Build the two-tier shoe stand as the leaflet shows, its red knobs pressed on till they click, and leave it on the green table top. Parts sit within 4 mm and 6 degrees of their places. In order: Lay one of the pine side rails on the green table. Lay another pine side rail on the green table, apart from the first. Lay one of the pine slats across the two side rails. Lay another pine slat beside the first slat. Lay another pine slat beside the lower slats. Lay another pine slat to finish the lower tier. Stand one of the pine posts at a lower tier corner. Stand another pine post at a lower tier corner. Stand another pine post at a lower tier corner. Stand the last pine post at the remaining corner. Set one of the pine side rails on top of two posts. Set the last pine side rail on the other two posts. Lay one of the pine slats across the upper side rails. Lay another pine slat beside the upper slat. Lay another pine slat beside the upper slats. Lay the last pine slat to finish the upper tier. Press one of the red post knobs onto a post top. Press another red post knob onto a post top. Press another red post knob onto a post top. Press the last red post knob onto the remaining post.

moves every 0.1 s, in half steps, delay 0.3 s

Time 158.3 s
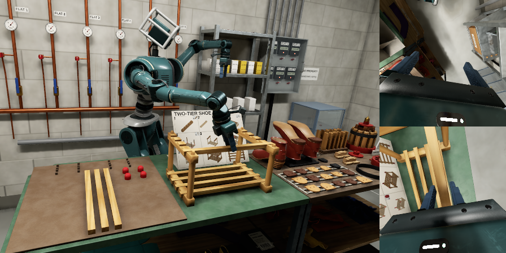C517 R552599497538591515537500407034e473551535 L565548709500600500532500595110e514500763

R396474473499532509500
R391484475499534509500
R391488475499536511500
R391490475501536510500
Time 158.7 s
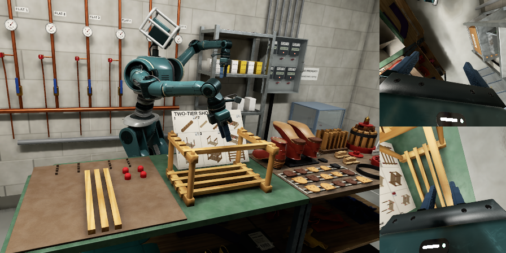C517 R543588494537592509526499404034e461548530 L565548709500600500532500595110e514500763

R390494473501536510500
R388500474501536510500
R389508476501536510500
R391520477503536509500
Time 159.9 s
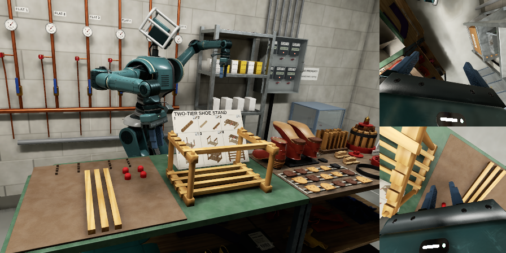C517 R476597479516598491452500412031e410542532 L565548709500600500532500595110e514500763

R405560481506532506500e480500511
R407560480506530504500
R405560481506530506500
R408560482506530506500
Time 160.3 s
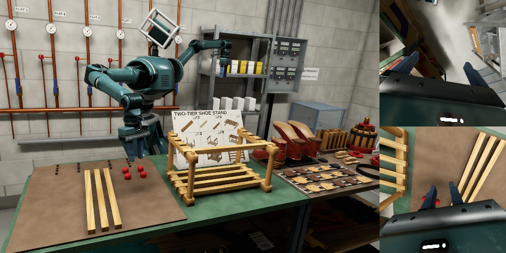C517 R456610475509599491434499425031e403540534 L565548709500600500532500595110e514500763

R408560482506530506500
R412556483506530504500
R421550484506528504500
R437542487505522503500
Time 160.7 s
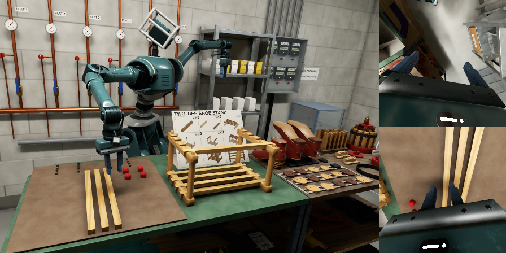C517 R437622471503600495419500441031e402539535 L565548709500600500532500595110e514500763

R453530490503514503500
R470518493503510501500
R484510497
hold
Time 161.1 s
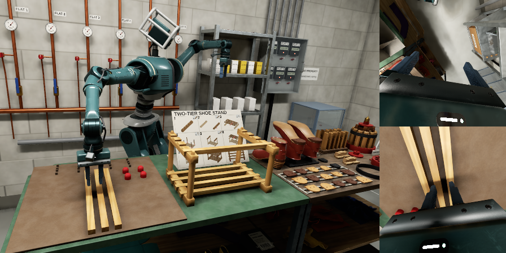C517 R420633468500600499409500458031e406542533 L565548709500600500532500595110e514500763

R498502501
hold
hold
R500524500
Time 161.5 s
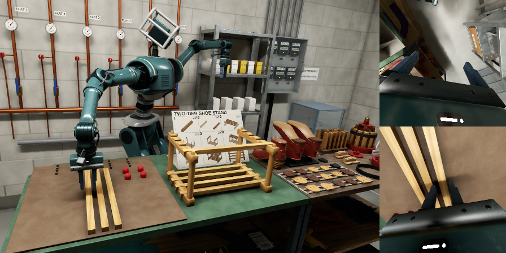C517 R416636467500600500407500462031e409544532 L565548709500600500532500595110e514500763

R502548499
R502554499
R499542498
R497524499
hold
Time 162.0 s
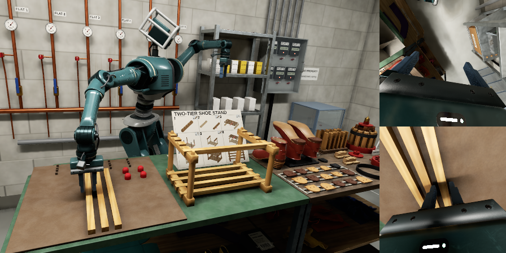C517 R416640467500600500407500462031e412546531 L565548709500600500532500595110e514500763

hold
R500500500500500500469
hold
hold
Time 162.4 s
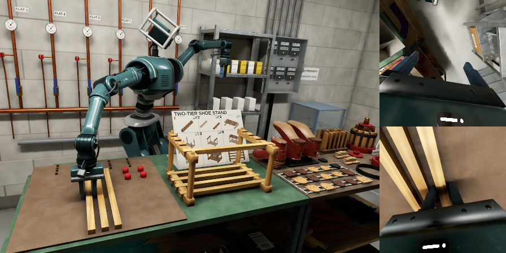C517 R416646467499600500407499462031e416550530 L565548709500600500532500595110e514500763

hold
hold
hold
R503468501500502500500
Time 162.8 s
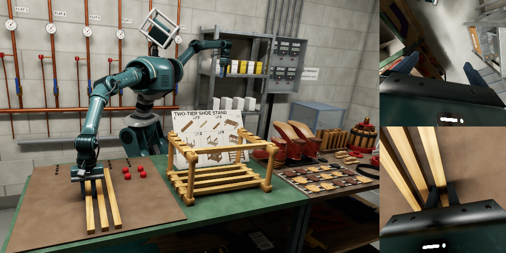C517 R416646466499600500407499462021e416550530 L565548709500600500532500595110e514500763

R508438504
R524414509500508500500
R546410517500516500500
R561412520500522500500e454474520
R571418523500526500500e469484514
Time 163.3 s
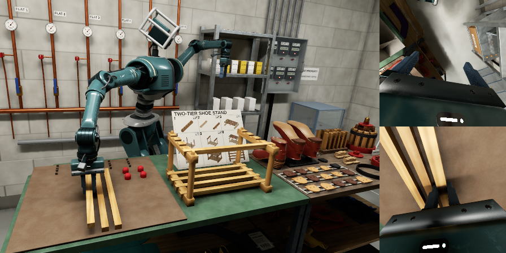C517 R417638467499600500407499463021e411546531 L565548709500600500532500595110e514500763

R575422524500526500500e484490508
R578424525500526500500
R578424527502528499500
R578424527502528499500
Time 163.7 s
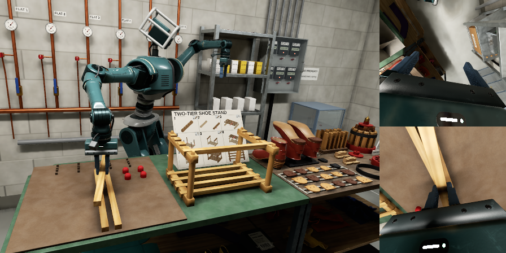C517 R430620471499600499402499479021e401540535 L565548709500600500533500595110e514499763

R578426525502528499500
R578426527500528500500
R581430528500528500500
R585434529500528500500
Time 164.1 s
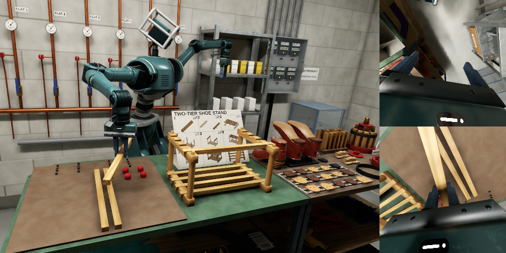C517 R444606476499600500400499496021e401538536 L565548709500600500532500595110e514500763

R592444529502532499500
R597456531502534499500
R601470532500536500500
R604480535500536500500
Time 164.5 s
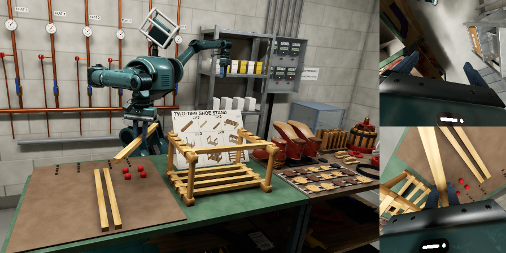C517 R464590482499600499402499519021e407540533 L565548709500600500532500595110e514500763

R606492534500536500500
R606500534499536498500
R606504534499536498500e584512491
R606506534500538500500e585504497
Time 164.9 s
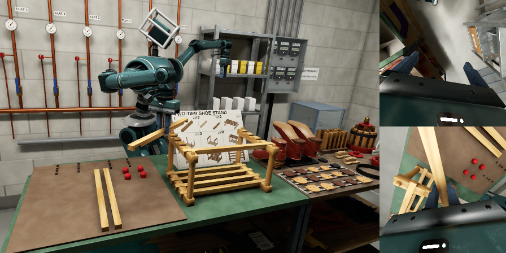C517 R485584489499600500410499544021e421544528 L565548709500600500532500595110e514500763

R606506534500538500500e594508503
R606506534500536500500e594508509
R606508534500536500500
R606506534499536498500
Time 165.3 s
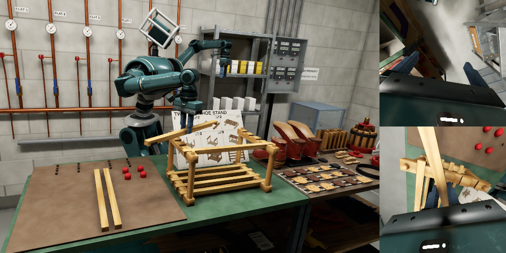C517 R507585496499600500425499566021e439547526 L565548709500600500532500595110e514499763

R604506535499536498500
R599508532500534500500
R583518527498530501500
R563530519498522501500
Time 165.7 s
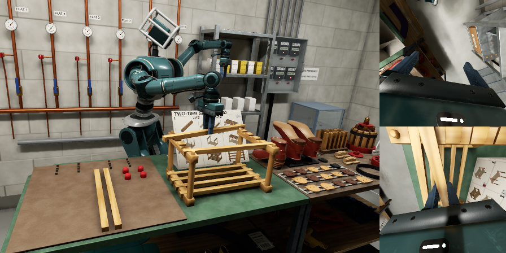C517 R529587504499600500445500583021e459548529 L565548709500600500532500595110e514500763

R535534511499512498500
R514532504
R502522499
R502512499500500500500
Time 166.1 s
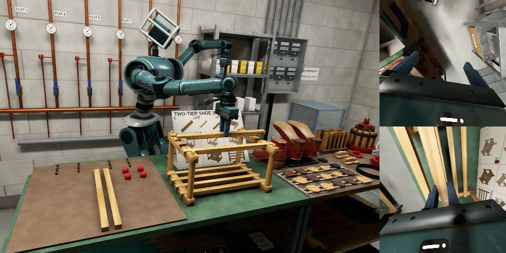C517 R545591509498600500462500593021e477548537 L565548709500600500532500595110e514500763

hold
hold
hold
R497510499
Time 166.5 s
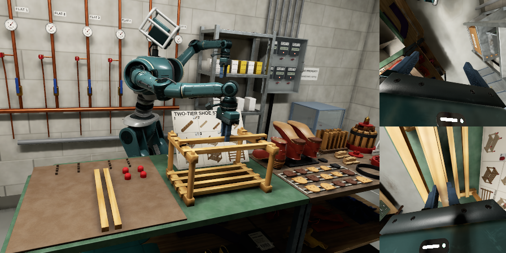C517 R546596509499600500463500593021e478550538 L565548709500600500532500595110e514500763

R497520499
R498528501
R498526501
R500516500
R500504500
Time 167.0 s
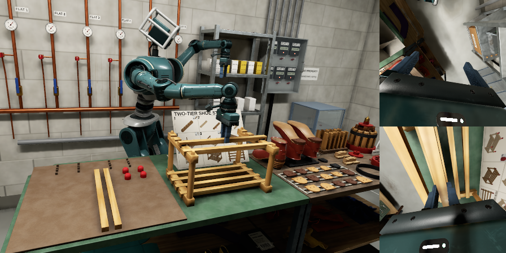C517 R546598509499600499463500593021e478551538 L565548709500600500532500595110e514500763

hold
hold
R500504500500500500513
hold
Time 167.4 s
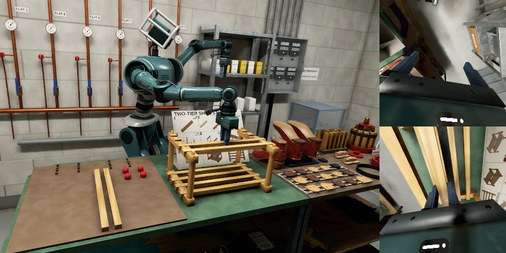C517 R546601509499600499463500593021e478552538 L565548709500600500532500595110e514500763

hold
hold
R499482498
R499452498
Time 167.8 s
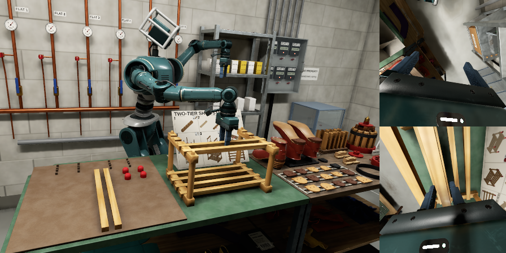C517 R546601509499600499463500593034e477552538 L565548709500600500532500595110e514500763

R481436494502492499500
R451442485501480497497
R422462475503470495500
R411482473503464495500
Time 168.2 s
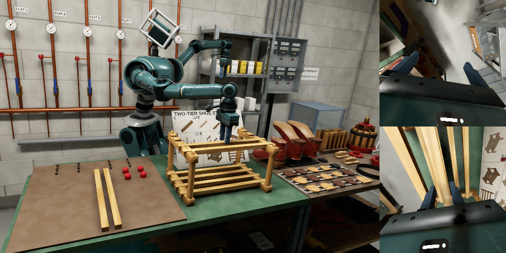C517 R546595509499600500462500593034e478551538 L565548709500600500532500595110e514500763

R406496472503462497500
R408498471505460496500
R406496472505460496500
R406496472505462496500
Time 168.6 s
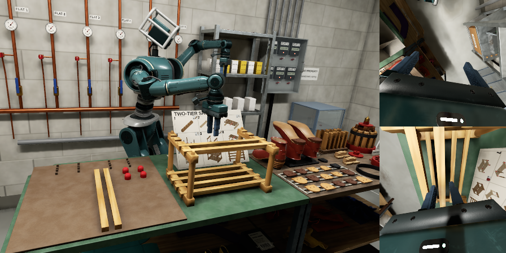C517 R530588504502600501443501582031e463549531 L565548709500600500533500595110e514500763

R406498470505462496500
R408502469506462498500
R408508471506462498500
R406516472506462498500
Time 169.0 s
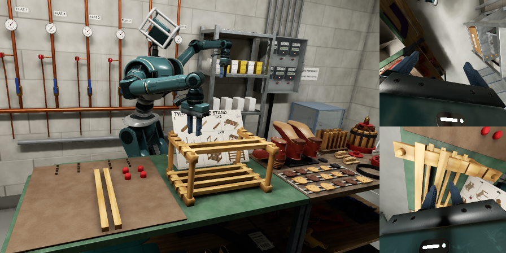C517 R510587498504600505422500563031e444549527 L565548709500600500532500595110e514500763

R406528472506462498500
R406542472504462499500
R408554471504462499500
R411564473506464498500
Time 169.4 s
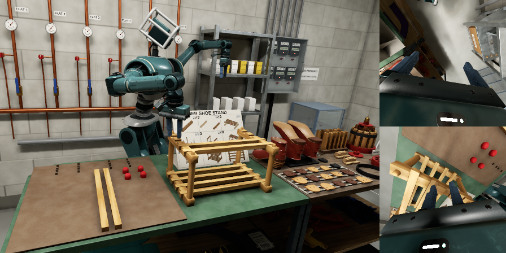C517 R491590492504599511408500539031e429547527 L565548709500600500532500595110e514500763

R415570473506466500500
R418574475504466501500
R420576474504466501500
R418576475504466501500
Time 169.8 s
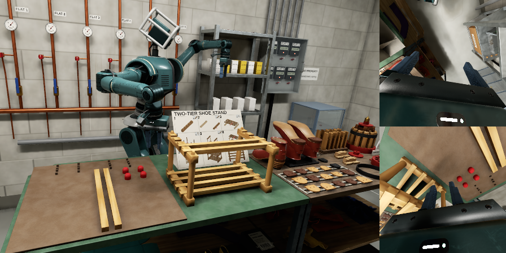C517 R472601486502599515401500514031e417544529 L565548709500600500532500595110e514500763

R418576475504466501500
R420576476503466501500
R425570476503470501500
R432562478503472501500
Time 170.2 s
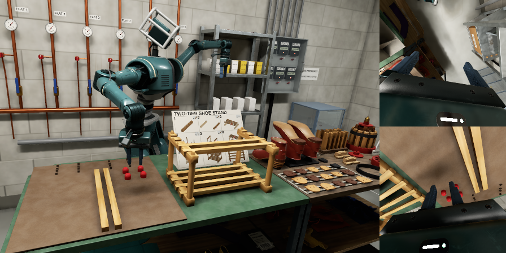C517 R455617481497598519401499489031e415544530 L565548709500600500532500595110e514500763

R446550482503478501500
R460536488503484501500
R477522493500490500500
R488512496500494500500
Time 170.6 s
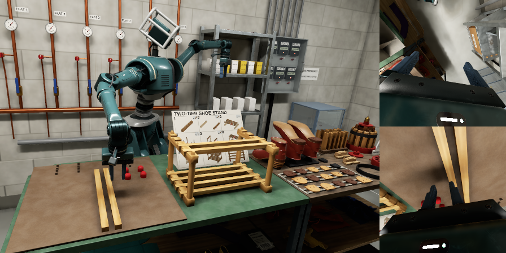C517 R439631476492598520405499469031e417548529 L565548709500600500532500595110e514500763

hold
hold
hold
R500524500
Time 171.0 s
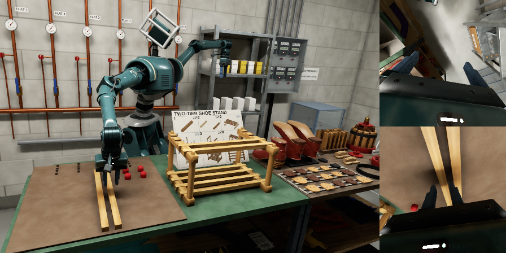C517 R435635475491597521407499462031e420551529 L565548709500600500532500595110e514500763

R500546500
R501554502
R500544500
R500526500
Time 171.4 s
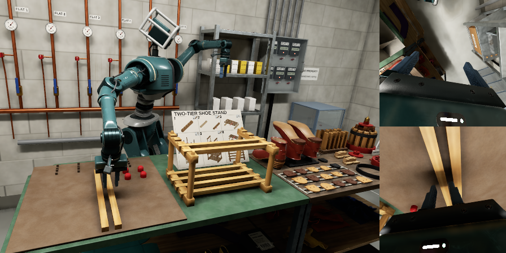C517 R435638475491597521407499463031e421552529 L565548709500600500532500595110e514500763

hold
hold
R500498500500500500469
hold
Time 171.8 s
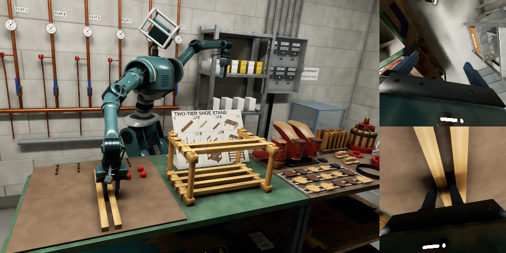C517 R435646475491597521407499462031e425559529 L565548709500600500532500595110e514500763

hold
R500500500
hold
hold
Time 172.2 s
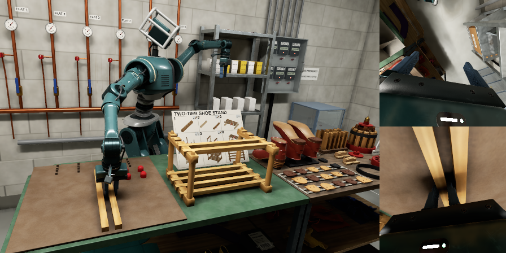C517 R435646475491597521407499462022e425559529 L565548709500600500532500595110e514500763

R500468500
R504436501500502500500
R518410509500508500500
R538402519500516500500
R553402527500522500500
R563408530502526499500
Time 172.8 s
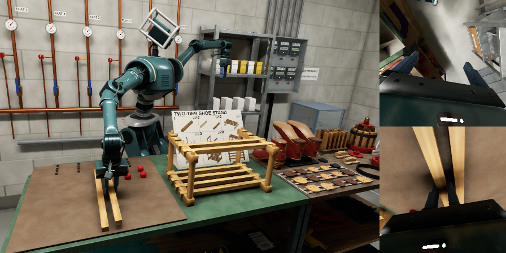C517 R435640475490597521407499463021e422554529 L565548709500600500532500595110e514500763

R568412532502528499500
R569414530502530499500
R567412530500530500500
R568414532500530500500
